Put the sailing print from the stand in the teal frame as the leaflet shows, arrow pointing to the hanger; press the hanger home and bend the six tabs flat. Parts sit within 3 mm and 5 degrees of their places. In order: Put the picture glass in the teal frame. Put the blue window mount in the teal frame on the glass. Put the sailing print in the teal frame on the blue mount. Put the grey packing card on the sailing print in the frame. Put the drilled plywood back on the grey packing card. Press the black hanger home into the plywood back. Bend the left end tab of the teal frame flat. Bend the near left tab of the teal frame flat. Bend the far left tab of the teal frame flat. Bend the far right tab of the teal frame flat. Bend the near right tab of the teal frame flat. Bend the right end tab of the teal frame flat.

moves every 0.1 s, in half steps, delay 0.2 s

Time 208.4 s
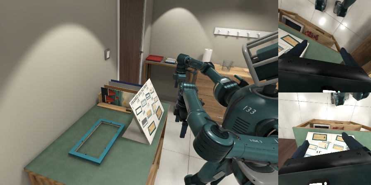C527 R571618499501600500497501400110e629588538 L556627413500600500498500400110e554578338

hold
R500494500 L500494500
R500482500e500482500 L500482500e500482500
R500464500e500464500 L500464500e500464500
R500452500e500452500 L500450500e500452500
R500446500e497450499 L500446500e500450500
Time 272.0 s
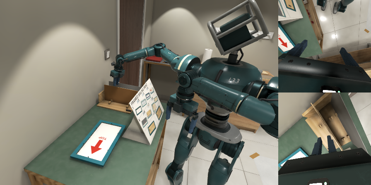C527 R462636557485598511562501578019e541562554 L548608396500600500567500426110e598559340

R516508599504466503500
R511512574504470503500
R506514546504476503500
R503510521503486501500
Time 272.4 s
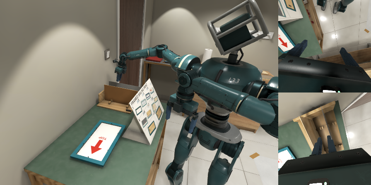C527 R466637578481598508541501591019e546565556 L548608396500600500567500426110e598559340

hold
hold
R499500498500500500500
R499502498499500498500
R503514496498500490500
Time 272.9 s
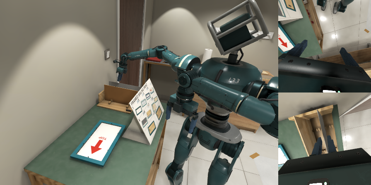C527 R466639582480598507533500594019e546567556 L548608395500600500567500426110e598559340

R504530494495498485500
R504554494495498485500
R505570496496500486500
R504564498498500492500
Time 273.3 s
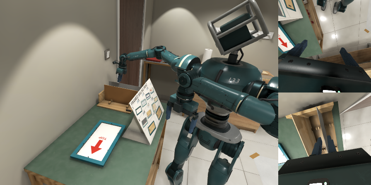C527 R467642582486599505532500595019e543568555 L548608395500600500567500426110e598559340

R500546500
R500524500
R500508500
hold
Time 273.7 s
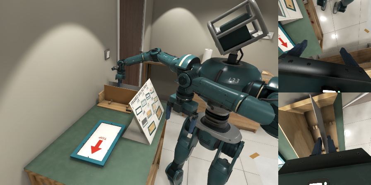C527 R467654581492600503532499595019e536572552 L548608396500600500567500426110e598559340

R500500500500500500481
hold
hold
hold
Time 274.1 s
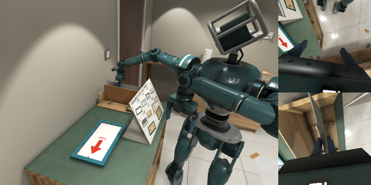C527 R467655581492600503532499595014e535572552 L548608396500600500567500426110e598559340

hold
hold
R499468498e516494506
R499432498e525486510
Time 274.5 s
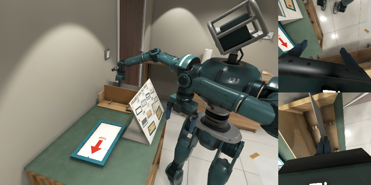C527 R468655581492600503532499595001e535572552 L548608396500600500567500426110e598559340

R503406496500502500500
R504398494500504500500
R503394488500506500500
R504396480499510498500
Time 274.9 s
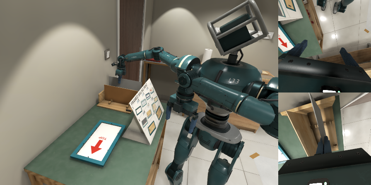C527 R468641580492600504533499594001e539569554 L548608396500600500567500426110e598560340

R502398468499516498500e519472502
R499406456499520498500
R494422436497526499500
R488442419497530499500
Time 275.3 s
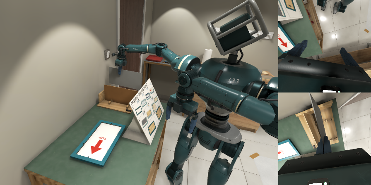C527 R468619575492600505541499591001e544562555 L548608396500600500567500426110e598559340

R481470405499534498500
R479494399499534498500
R479512395497534499500e473508490
R482522396497532499500e469516490
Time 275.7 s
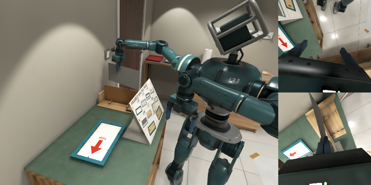C527 R465609558494600507561499580001e543558554 L548608396500600500567500426110e598559340

R487530398499532498500
R490532399499532498500
R491536398499534498500
R494538399497534499500
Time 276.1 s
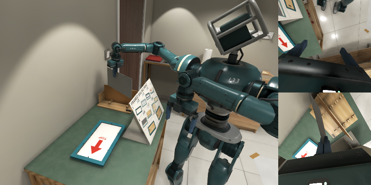C527 R462614537495600508578499563001e537560552 L548608396500600500567500426110e598559340

R497540400498532501500
R498540402500532500500
R499540399499534498500
R499540399499534498500
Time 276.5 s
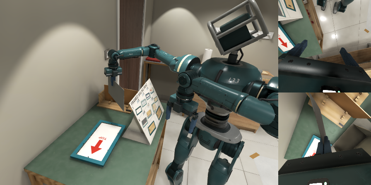C527 R461622516496600509590500543001e529563548 L548608396500600500567500426110e598559340

R501538400499532498500
R503536399497532499500
R506536400497532499500
R508536399499532498500
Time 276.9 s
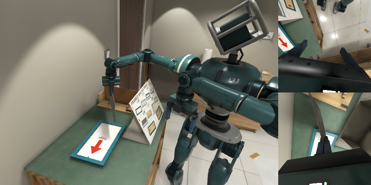C527 R460630495499600509598499521001e518571540 L548608396500600500567500426110e598559340

R509536398499532498500
R509536398500532500500
R512540404500532500500
R514546412500532500500
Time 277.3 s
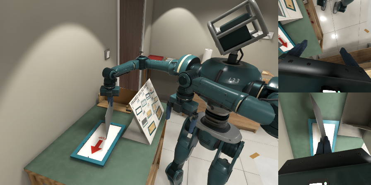C527 R462638473501600509600499497001e508581529 L548608396500600500567500426110e598559340

R511550435499528498500
R507548459499524498500e487518468
R503532483500514500500e493504486
Re498502496
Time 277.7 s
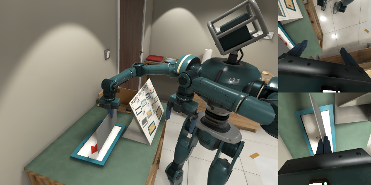C527 R464648457503600509597499476001e502590517 L548608395500600500567500426110e598559340

hold
hold
hold
Re498488501
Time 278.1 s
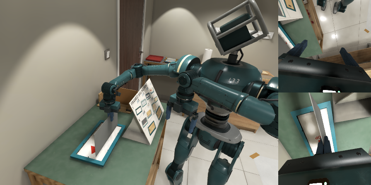C527 R465650456503600509596500472001e502591515 L548608396500600500567500426110e598559340

R500498500e496480500
Re493470499
Re494470501
R497498499e495474498
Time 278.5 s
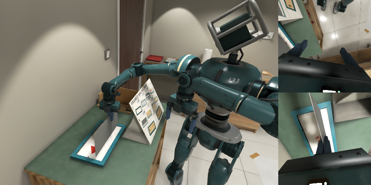C527 R465650456503600508596500472001e501589515 L548608396500600500567500426110e598559340

Re497478499
Re497476499
Re497476499
hold
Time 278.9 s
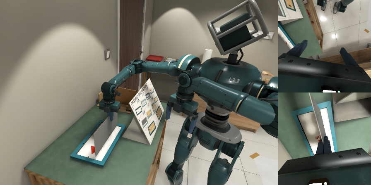C527 R465650456503600508596499472001e500583514 L548608396500600500567500426110e598559340

hold
hold
R512500497501500497500
R523502492501502493500
R522506490498502492500
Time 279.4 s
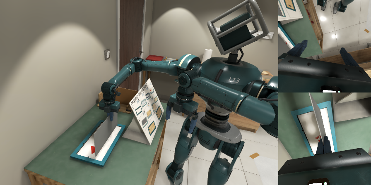C527 R465650456503600508596499472001e500580514 L548609396500600500567500426110e598559340

R514512496497500493500
R506516499497500495500
R503516501497500495500
R501510502497500495500
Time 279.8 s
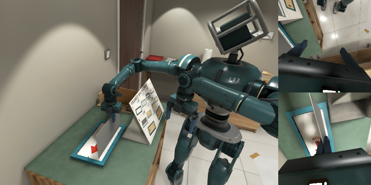C527 R468652455508599507596495472001e500581514 L548608395500600500567500426110e598559340

R500506504500500496500
R496504502501500493500
R494506496502498490540
R490506498499500485540e488498475
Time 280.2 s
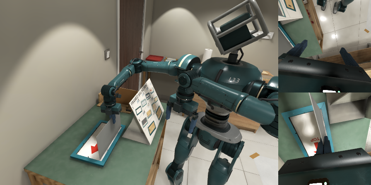C527 R469654455512599506595491471001e500582513 L548608395500600500567500426110e598559340

R487504500495500480540e492502477
R482504504492500477540e491506476
R483506506492500479540e492510475
R486506504497502488540
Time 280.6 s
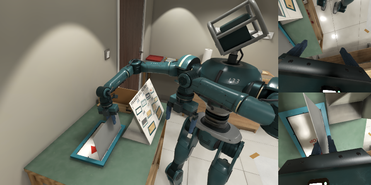C527 R467655455522597506594480472025e498582509 L548609395500600500567500426110e598559340

R492504502500500496540
R492506502501500502540
R488506503503500505540
R486508504502500508540
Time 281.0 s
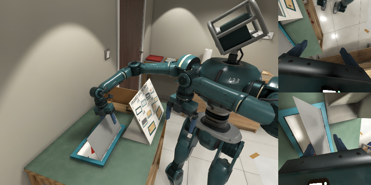C527 R464656456532595503591470472061e497584505 L548608396500600500567500426110e598559340

R486510502502500508500
R486512504503500507500
R486514504503500507500
R486516504502500508500
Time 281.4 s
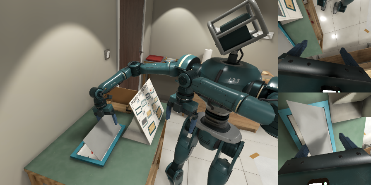C527 R461658456528596504592474472097e497584504 L548608396500600500567500426110e598559340

R486518504502500508500
R489520505502500508500
R490522502503500507500
R490520502503500507500
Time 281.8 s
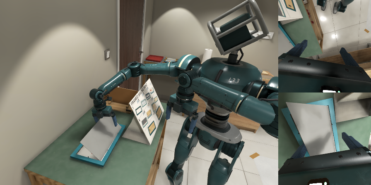C527 R459661457523597506594480472110e497585504 L548608396500600500567500426110e598559340

R488520503502500508500
R486524504501500506500
R485528505501500506500
R485530505503500507500
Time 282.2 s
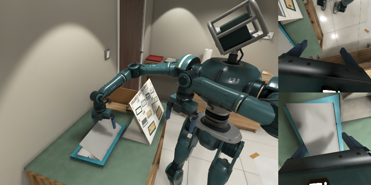C527 R456665458517598507595485472110e497586503 L548608395500600500567500426110e598559340

R485530505503500507500
R486530504502500508500
R488530503502500508500
R490526502
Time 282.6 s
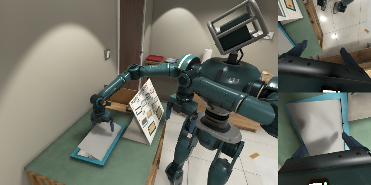C527 R453671459513599509595490471110e497589501 L548608395500600500567500426110e598559340

R492522502
R492512502
R492504502
R492500502
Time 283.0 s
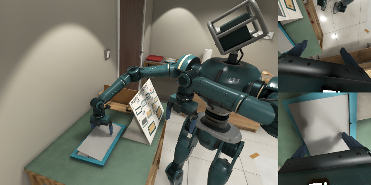C527 R451677460509599510596494472110e497591498 L548608395500600500567500426110e598559340

R495500503
R491502504502500504500
R488504503502500508500
R492502502502500508500
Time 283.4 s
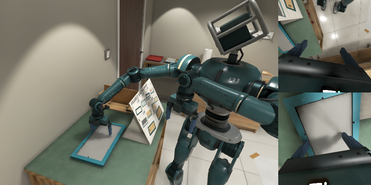C527 R449677460509599510596494472110e497592497 L548608396500600500567500426110e598559340

hold
hold
hold
R501468506500498500460
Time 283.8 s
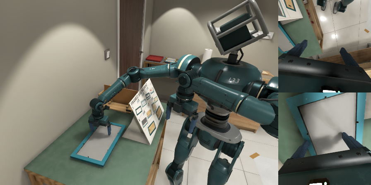C527 R448678460505599511596498472110e497591498 L548608396500600500567500426110e598559340

R502438519500492500460
R505432548501480502460
R509446575503468501460
R510460591503462501460
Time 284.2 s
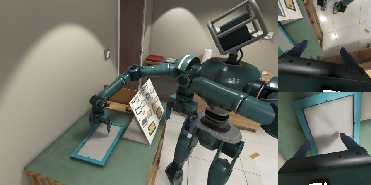C527 R448672462505599511596498474097e497588502 L548609395500600500567500426110e598559340

R510464591504460503460
R512466592504460503460
R511464592503462501460
R511462594503462501467
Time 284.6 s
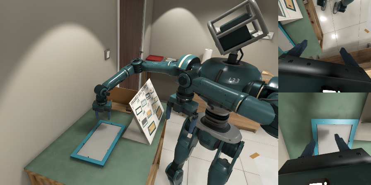C527 R450662479500599513600500499061e502582518 L548608396500600500567500426110e598559340

R511462592504462503500
R511460592502460504500
R511460592501460502500
R511460592503462501500
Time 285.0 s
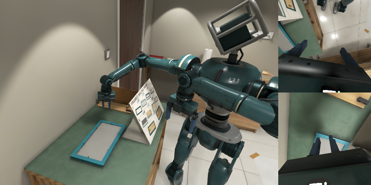C527 R452654498495599515596501527025e511577533 L548608396500600500567500426110e598559340

R510460591504462503500e555486547
R510460591504460503500e559492545
R511462592504460503500
R511466594503462501500
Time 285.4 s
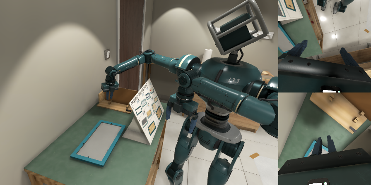C527 R454646518490599514585501553019e523573544 L548609396500600500567500426110e598559340

R511470594504462503500
R511476599504460503500
R512480600504460503500
R512488596504462503500e539504517
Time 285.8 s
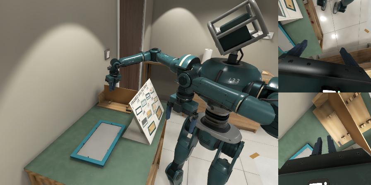C527 R457638537486598512567501574019e535571552 L548608396500600500567500426110e598559340

R512498585504462503500
R508508563503468501500
R505514538503474501500
R502512514
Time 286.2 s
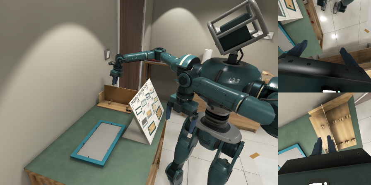C527 R459636557482598508544500590019e543571556 L548608396500600500567500426110e598559340

R500504504
hold
R499500498500500500500
R499504498
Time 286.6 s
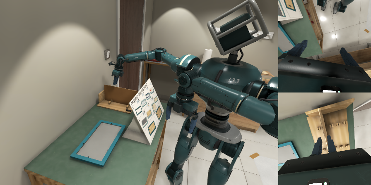C527 R460638562480598507533500594019e544571556 L548608396500600500567500426110e598559340

R502518499498498492500
R503536501497498484500
R503560501496500482500
R502574499498500486500
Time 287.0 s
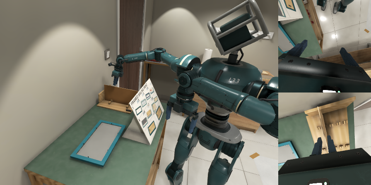C527 R460640561484599506532499595019e543571556 L548608396500600500567500426110e598559340

R501566502
R501548502
R501526502
hold
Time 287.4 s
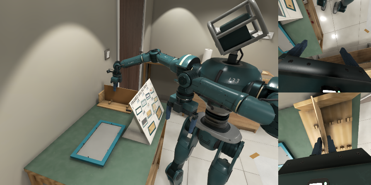C527 R460654562492600505532498595019e534573552 L548608396500600500567500426110e598559340

hold
R500498500500500500481
R500500500e502506504
hold
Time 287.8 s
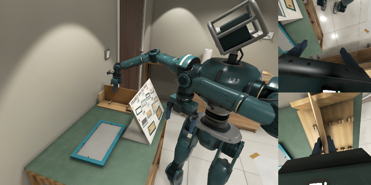C527 R461656562492600505532498595019e533573551 L548608396500600500567500426110e598559340

hold
hold
hold
R500468500500502500500
R500440496500506500500
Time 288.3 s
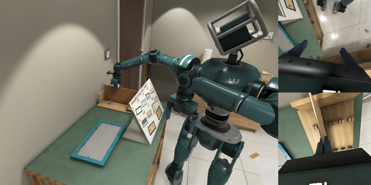C527 R460656562492600504532498595003e534574551 L548608395500600500567500426110e598559340

R498448487500518500500
R496474478500530500500
R490494465499536498500
R488502455497538499500
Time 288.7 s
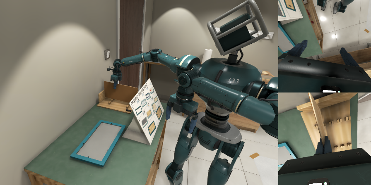C527 R460647561492600505538498593003e536572553 L548608396500600500567500426110e598559340

R487502440497538499500
R485496425500536500500
R484488410499536498500e474508488
R486486400499536498500
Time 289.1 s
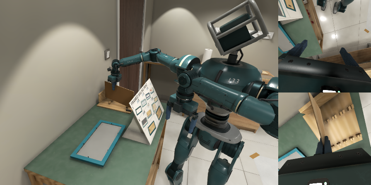C527 R458647552494600506561499579003e533572551 L548608396500600500567500426110e598559340

R491486396497534499500
R499492394499534498500
R503494395499536498500
R505496394499536498500
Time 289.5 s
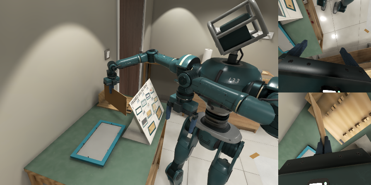C527 R455645532495600508579499561003e527573548 L548608396500600500567500426110e598559340

R509498394497536499500
R511500393497536499500
R512502395499536498500
R512500395499536498500
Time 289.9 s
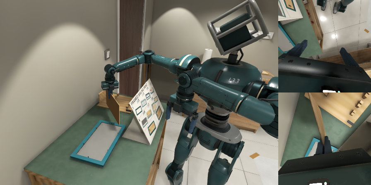C527 R456644510497600509592499539003e520574542 L548608396500600500567500426110e598559340

R512498395499536498500
R514498394500536500500
R518498394500534500500
R519498396497534499500e458502445
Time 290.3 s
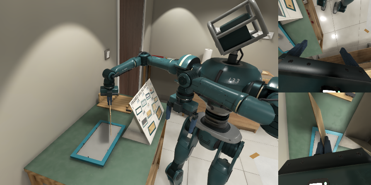C527 R459644488499600509599499514003e512576533 L548608396500600500567500426110e598559340

R521504399497534499500
R519514409499534498500
R518530434499530498500
R511536462500524500500
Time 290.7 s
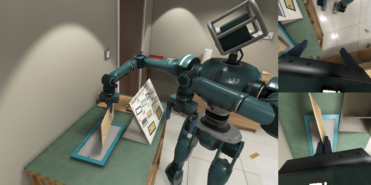C527 R463644466501600509599500489003e503577522 L548609396500600500567500426110e598559340

R504526485
R500508496498504501500
R500500500
hold
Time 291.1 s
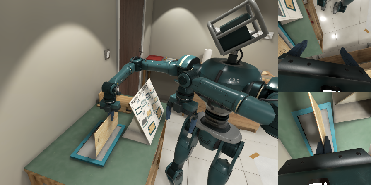C527 R465650456503600509596500473003e500579514 L548608396500600500567500426110e598559340

R502500499
R512504497498500496500
R523508492499502494500
R522512494497502493500
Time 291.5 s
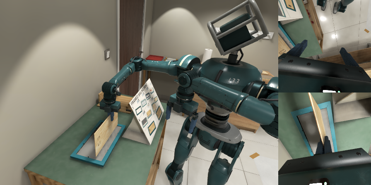C527 R465650456503600508596500472003e500579514 L548608396500600500567500426110e598559340

R514514496497500493500
R506514499497500493500
R502514499497500495500
R502508504498500496500
